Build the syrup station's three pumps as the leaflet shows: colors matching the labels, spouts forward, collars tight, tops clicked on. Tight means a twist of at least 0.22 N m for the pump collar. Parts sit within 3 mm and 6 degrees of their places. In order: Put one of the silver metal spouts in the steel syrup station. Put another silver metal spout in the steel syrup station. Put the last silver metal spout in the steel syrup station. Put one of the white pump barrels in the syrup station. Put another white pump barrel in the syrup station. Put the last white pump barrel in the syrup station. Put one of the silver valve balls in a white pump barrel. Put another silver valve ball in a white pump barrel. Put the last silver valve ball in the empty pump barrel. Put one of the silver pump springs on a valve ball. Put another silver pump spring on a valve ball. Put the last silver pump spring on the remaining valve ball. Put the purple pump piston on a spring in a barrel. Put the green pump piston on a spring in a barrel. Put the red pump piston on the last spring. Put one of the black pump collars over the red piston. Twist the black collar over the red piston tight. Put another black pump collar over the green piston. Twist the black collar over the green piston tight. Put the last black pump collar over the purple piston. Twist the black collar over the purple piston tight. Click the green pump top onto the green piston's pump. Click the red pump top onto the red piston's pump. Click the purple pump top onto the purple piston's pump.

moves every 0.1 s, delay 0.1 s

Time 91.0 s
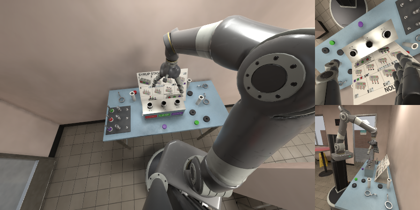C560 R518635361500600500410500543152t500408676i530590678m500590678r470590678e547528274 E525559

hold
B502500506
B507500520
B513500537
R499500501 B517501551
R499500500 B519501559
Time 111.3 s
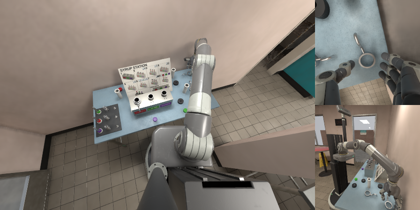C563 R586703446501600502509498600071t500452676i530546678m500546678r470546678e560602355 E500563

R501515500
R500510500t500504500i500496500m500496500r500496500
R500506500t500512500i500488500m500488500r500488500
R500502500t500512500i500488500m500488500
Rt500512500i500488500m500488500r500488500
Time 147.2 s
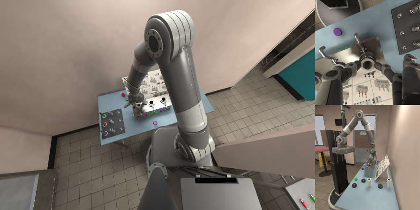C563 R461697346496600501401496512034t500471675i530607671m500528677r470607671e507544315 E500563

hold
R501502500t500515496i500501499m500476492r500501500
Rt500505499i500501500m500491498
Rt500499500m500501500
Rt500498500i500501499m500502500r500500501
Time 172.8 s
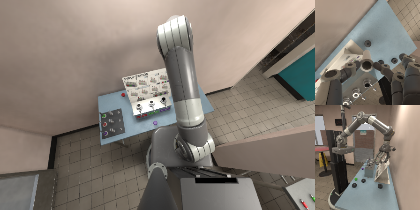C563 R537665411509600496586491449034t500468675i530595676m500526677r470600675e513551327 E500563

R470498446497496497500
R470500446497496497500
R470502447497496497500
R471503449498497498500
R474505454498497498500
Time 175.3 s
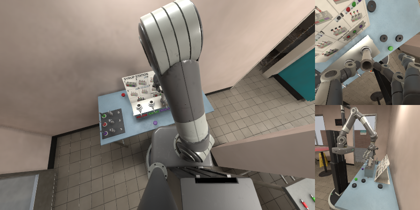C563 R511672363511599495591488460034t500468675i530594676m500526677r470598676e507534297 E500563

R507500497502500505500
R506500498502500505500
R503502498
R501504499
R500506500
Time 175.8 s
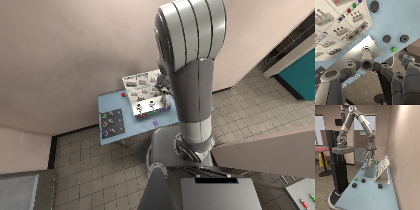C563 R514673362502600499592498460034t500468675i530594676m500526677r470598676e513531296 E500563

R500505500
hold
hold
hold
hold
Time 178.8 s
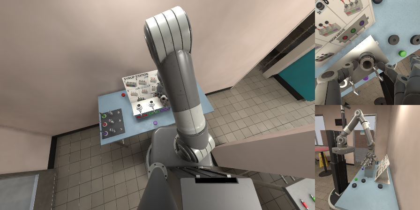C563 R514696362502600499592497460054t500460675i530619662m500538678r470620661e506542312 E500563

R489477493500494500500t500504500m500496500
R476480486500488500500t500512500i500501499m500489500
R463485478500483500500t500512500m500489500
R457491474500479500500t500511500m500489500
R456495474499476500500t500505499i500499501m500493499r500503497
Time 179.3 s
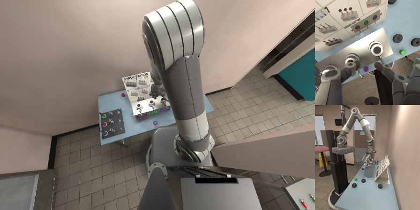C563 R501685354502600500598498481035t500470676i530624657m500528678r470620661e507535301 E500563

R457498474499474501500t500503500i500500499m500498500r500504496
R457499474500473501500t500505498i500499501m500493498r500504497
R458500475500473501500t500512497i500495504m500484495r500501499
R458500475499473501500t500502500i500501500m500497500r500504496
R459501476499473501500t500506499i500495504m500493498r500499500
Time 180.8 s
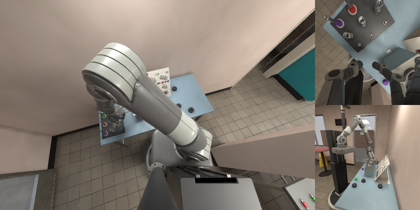C563 R428700311501600500543499590025t500475676i530624657m500523678r470625657e478546287 E500563

R477548486
R487543492
R494535497
R498524499
R500515500
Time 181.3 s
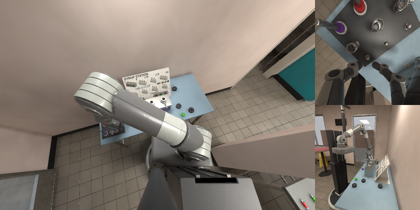C563 R418722306501600500544499590025t500475676i530624657m500523678r470625657e461565287 E500563

R501506501
hold
hold
hold
R500505500
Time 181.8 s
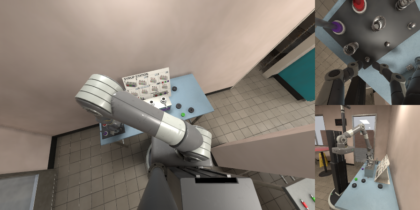C563 R418725306500600500544500590025t500475676i530624657m500523678r470625657e460568287 E500563

R500510501
R500513501
R500515500
R501513499
R500508500t500505500m500495500
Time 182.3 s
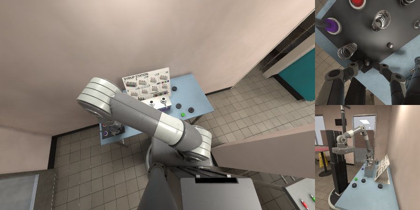C563 R418731306501600500544500590025t500475676i530624657m500523678r470625657e457572288 E500563

R500505500m500494500
Rt500505500
R501503501500500500500t500505500m500494500
Rt500502500m500499500
Rt500503499i500499502m500495498r500499501
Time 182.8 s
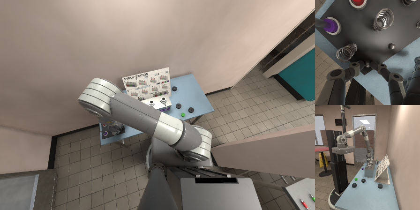C563 R418733306500600500544500590015t500479676i530624657m500518678r470625657e457574289 E500563

Rt500505498i500495504m500491496r500496504
Rt500506497i500493506m500489495r500492507
Ri500492506m500490496r500491507
Rt500506498i500492506m500490497r500492507
Ri500492506r500492506
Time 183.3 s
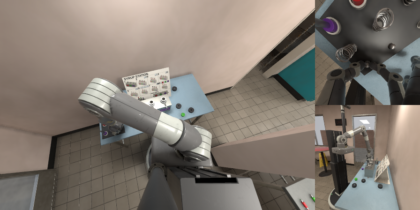C563 R418733306500600500544500590011t500481675i530617663m500515677r470617664e457574289 E500563

Ri500492505r500492505
Ri500492505r500492505
R501501500i500492505r500493504
R501496500i500492505r500492505
R501488500i500492504r500492504
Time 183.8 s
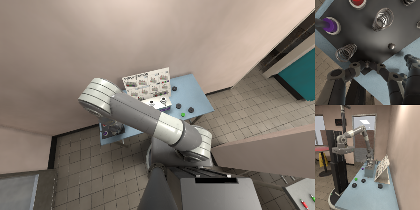C563 R418733306500600500544500590010t500481675i530606670m500515677r470606671e457574289 E500563

R500478501t500507498i500491504
R501471500i500493504
R502460501r500496502
R504449502
R511444506
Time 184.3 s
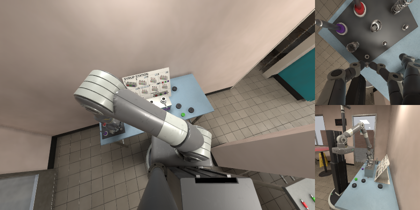C563 R419716306500600500544500590010t500481675i530596676m500515677r470597675e463563286 E500563

R519445511
R529451518500499499500
R539459523e542468508
R545468527499499499500e541473511
R549476530
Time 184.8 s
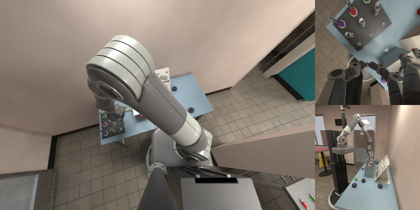C563 R434689315499600501543500590010t500481675i530595676m500515677r470595676e483542286 E500563

R551484531
R553489531500499499500
R554493532
R553497532
R553499532
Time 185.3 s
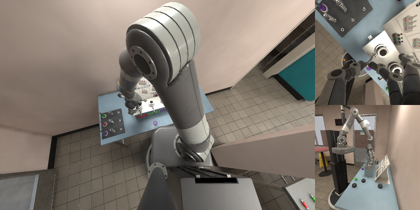C563 R463682332499600500541500591010t500481675i530595676m500515677r470595676e502533291 E500563

R553501532500499499500
R554501532
R554502531
R552503531
R551505531
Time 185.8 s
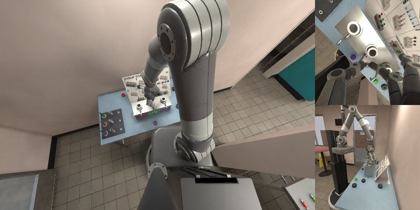C563 R493683349500600500540500591010t500481675i530595676m500515677r470595676e515532298 E500563

R545507527500499500500
R538510522
R526514515
R514517508
R505516503
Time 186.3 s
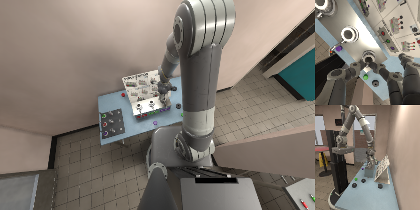C563 R513689361499600499540501592010t500481675i530595676m500515677r470595676e523535309 E500563

R501512501
R500506500
hold
hold
hold
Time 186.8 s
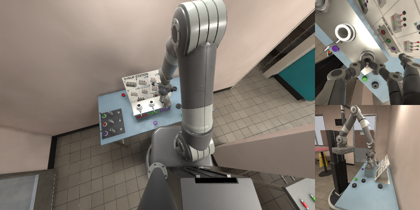C563 R514693362500600500540500592010t500481675i530595676m500515677r470595676e523538314 E500563

R500499500t500505498m500492497r500499500
Rt500502499m500497499r500499500
R500499500t500499500m500501500r500501500
Rt500498500m500502500r500501500
Rt500497500m500503500
Rt500495500m500504500
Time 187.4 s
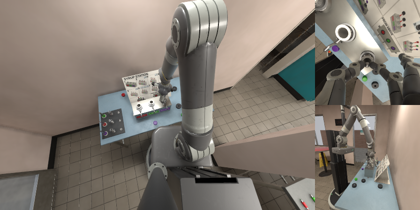C563 R514693362500600500540500592013t500480675i530595676m500517678r470596676e523538314 E500563

Ri500514492m500506500r500514492
Ri500520488r500521487
Ri500521487r500520487
Rt500499500i500516489m500502500r500516489
Ri500511491r500511492
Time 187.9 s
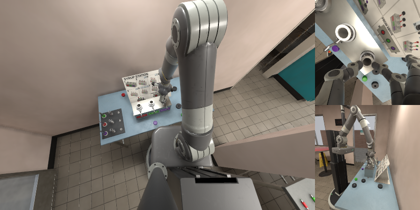C563 R514693362500600500540500592024t500475675i530612667m500522678r470613666e523538314 E500563

Ri500507494r500507494
Ri500505496r500503497
Rr500502498
hold
R499499500
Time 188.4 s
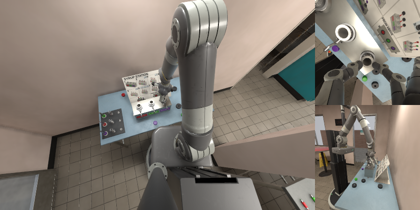C563 R514693362500600500540500592025t500475676i530625657m500523678r470624658e523538314 E500563

R496495499
R491491498
R477491496500499500500
R462493495500497500500
R449495493500496499500
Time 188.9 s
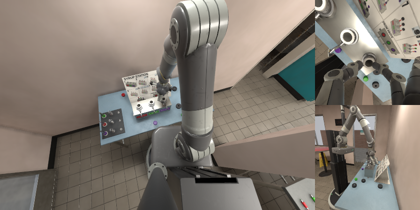C563 R508690361500600500539500592025t500475676i530625657m500523678r470624657e520536311 E500563

R442496491500495500500
R439497491500495500500
R440498491500494500500
R439500491500493500500
R439500491500493501500
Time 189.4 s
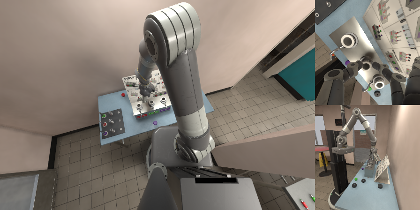C563 R477688357501600500530500595025t500475676i530625657m500523678r470624657e506539306 E500563

R440501490500493501500
R440502490500493501500
R440505491500493500500
R440509492500493500500
R442516492500494501500
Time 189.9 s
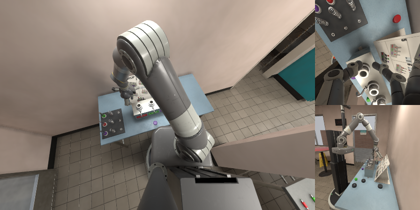C563 R443689352501600500517500599025t500475676i530625657m500523678r470624657e490547305 E500563

R445522492500494501500
R449530492501494501500
R454538492501494501500
R466544495500495501500
R477546497500496501500
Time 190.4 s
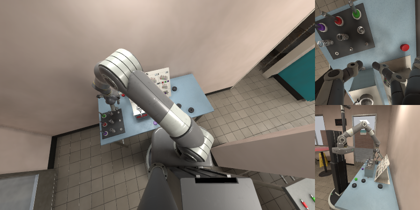C563 R413703347501600500505500600025t500475676i530625657m500523678r470624657e471566307 E500563

R488541499501497502500
R494533500501498502500
R499523500
R501514501501499501500
R501506501
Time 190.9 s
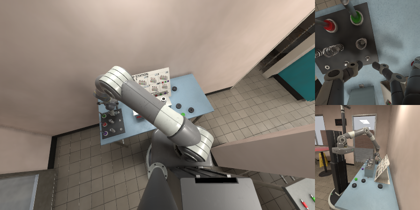C563 R406724346501600500500500600025t500475676i530625657m500523678r470624657e463583310 E500563

hold
hold
hold
hold
R501504500
R501509500
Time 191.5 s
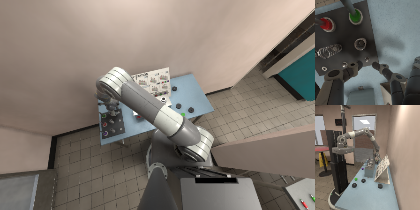C563 R406725347500600500499500600025t500475676i530625657m500523678r470624657e462583310 E500563

R500514500
R500515500
R500512500
R500508500t500503500m500497500
R500505500t500504500m500496500
